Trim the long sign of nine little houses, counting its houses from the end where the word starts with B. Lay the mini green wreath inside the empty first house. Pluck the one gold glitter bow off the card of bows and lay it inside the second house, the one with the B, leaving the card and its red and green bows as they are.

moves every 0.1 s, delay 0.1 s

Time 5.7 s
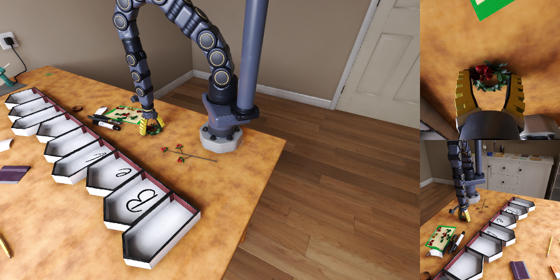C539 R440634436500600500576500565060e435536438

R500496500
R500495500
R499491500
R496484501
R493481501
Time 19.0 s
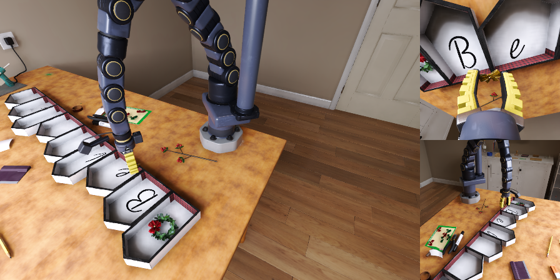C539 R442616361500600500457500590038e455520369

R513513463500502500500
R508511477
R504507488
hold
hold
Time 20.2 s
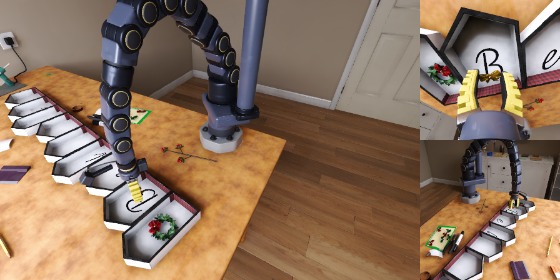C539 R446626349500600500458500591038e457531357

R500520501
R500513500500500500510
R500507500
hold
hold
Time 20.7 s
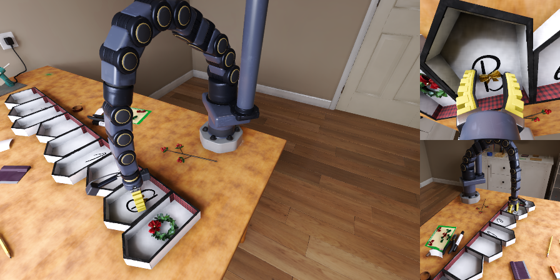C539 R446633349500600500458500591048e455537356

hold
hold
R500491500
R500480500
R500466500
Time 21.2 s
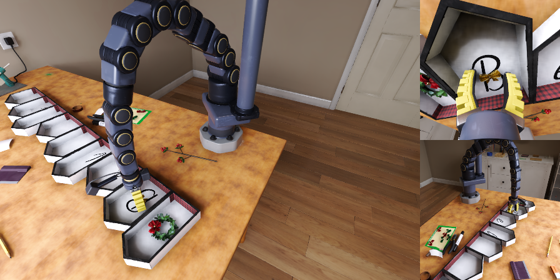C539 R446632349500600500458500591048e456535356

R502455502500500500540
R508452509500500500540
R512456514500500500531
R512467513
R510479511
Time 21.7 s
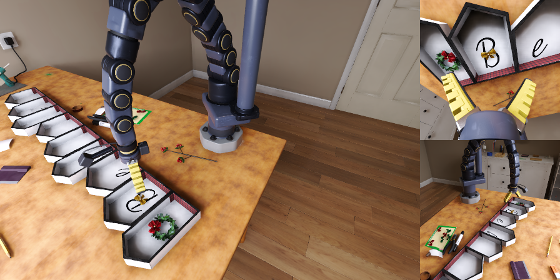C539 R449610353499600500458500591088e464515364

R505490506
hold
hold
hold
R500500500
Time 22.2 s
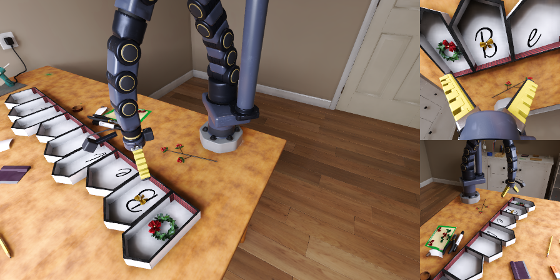C539 R452604356500600500458500591088e467510367

hold
hold
hold
hold
hold
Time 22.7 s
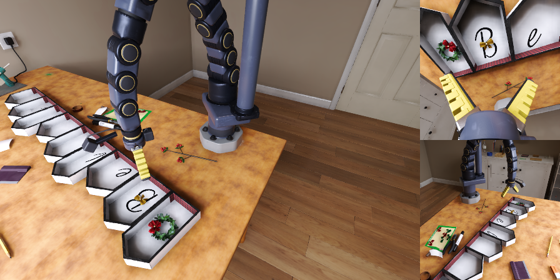C539 R452604356500600500458500591088e467510367

done
